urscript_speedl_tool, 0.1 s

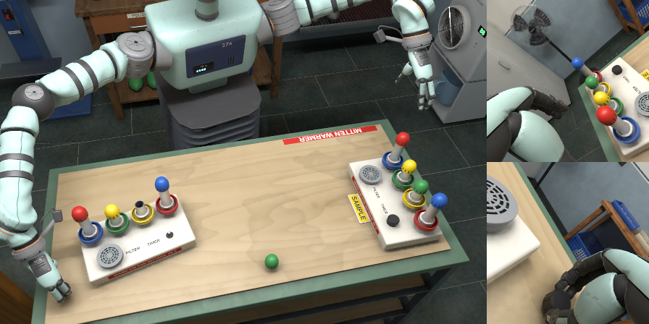R -415 912 354, 0 100 0, 53 0 -85, 21, tips 13 22 104, 21 55 105, 6 56 105. L 415 694 763, 0 100 0, -39 0 92, 81, tips 13 10 103, 18 -89 104, 3 -90 105. Base. Camera 1806, 0 79 62, 100 0 0

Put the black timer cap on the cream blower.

speedl(in_tool([0.024, 0.001, -0.177, 0.00, 0.01, -0.17]), a=5) # right
rq_move(237) # right
set_thumb([0.000, 0.000, 0.000]) # right
set_index([0.000, 0.000, 0.000]) # right
set_middle([0.000, 0.000, 0.000]) # right
speedl(in_tool([0.000, 0.000, 0.000, 0.00, 0.00, 0.00]), a=5) # left
rq_move(0) # left
set_thumb([0.000, 0.000, 0.000]) # left
set_index([0.000, 0.000, 0.000]) # left
set_middle([0.000, 0.000, 0.000]) # left
set_base([0.000, 0.000, 0.00])
